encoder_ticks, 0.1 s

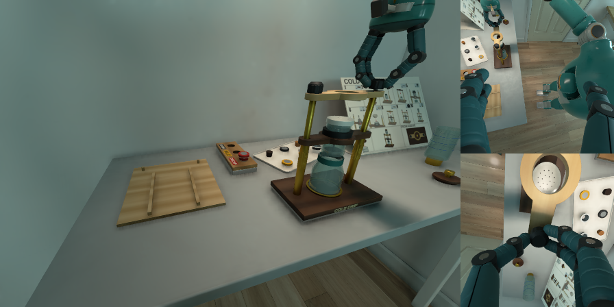R joints 92 69 -65 68 94 -98 -2, 564 -382 1032, 0 0 -100, 93 38 0, 16, tips 0 -16 145, 12 16 146, -12 16 146. L joints 112 55 -29 77 -49 107 -101, 380 85 1381, -16 -67 -72, -98 5 17, 126, tips 0 75 145, 12 -74 147, -12 -74 147. Torso joints 468. Base. Head -9 24. Camera 199 -14 1052, 90 -14 -41, -15 -99 0
3097,2831,1307,2824,3114,929,2029,16,0,-16,145,12,16,146,-12,16,146,3321,2671,1722,2923,1492,3263,904,126,0,75,145,12,-74,147,-12,-74,147,468,0,0,2048,1950,2321

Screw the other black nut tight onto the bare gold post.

3093,2830,1315,2826,3110,923,2345,1,0,0,138,12,4,142,-12,3,141,3320,2671,1722,2924,1493,3263,904,126,0,75,145,12,-74,147,-12,-74,147,468,0,0,2048,1950,2321
